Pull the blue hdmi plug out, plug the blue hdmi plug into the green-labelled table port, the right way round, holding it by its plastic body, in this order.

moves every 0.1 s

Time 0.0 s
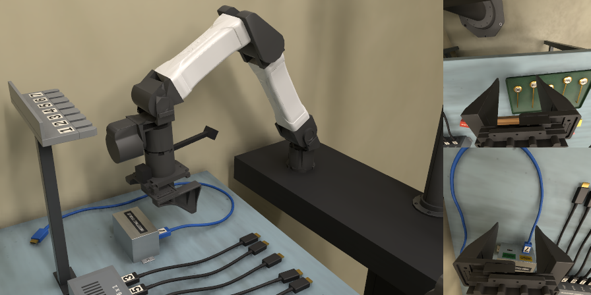C526 R485649477499600500559501419075 L592649369500600500558500419075

hold
R499500497498501503500
R498500492494502509500
R498500489491503513500
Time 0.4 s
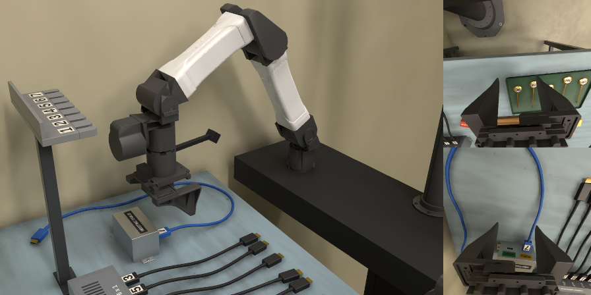C526 R484649476492600496557501418075 L592649369500600500558500419075

R497500486490504515500
R496500485490504516500
R497500485490504516500
R497499486490504515500
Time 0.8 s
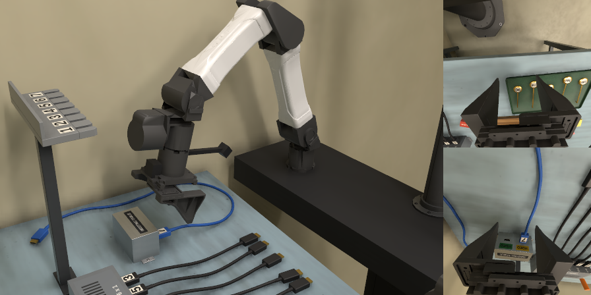C526 R483650470472595484553501415075 L592649369500600500558500419075

R496499486490504515500
R496499488492504513500
R498499492495502509500
R499499496497501505500
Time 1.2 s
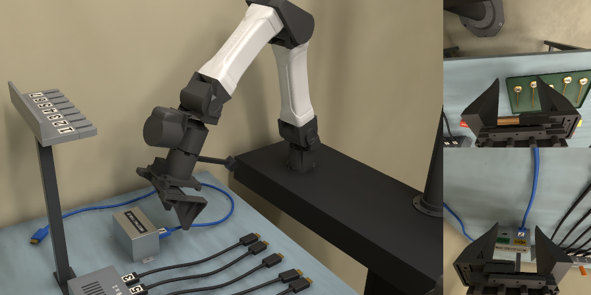C526 R482650466459588477550501413075 L592649369500600500558500419075

R499499498
hold
hold
hold
R493503488498500498480
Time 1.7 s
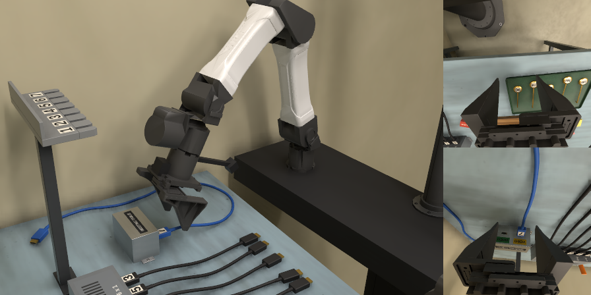C526 R482650466458588476549500413073 L592649369500600500558500419075

R486508477496499496467
R484512476
R488513485498500498494
R493510493
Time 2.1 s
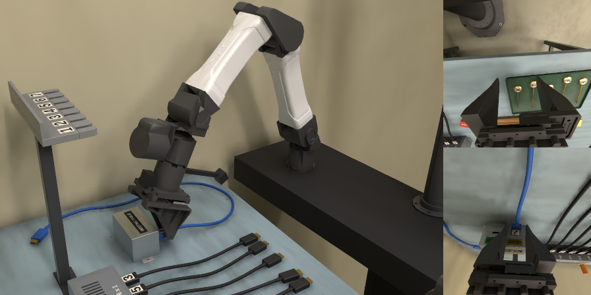C526 R477654459461588473550495414036 L592649369500600500558500419075

R496506496
R497503498500500500500
hold
hold
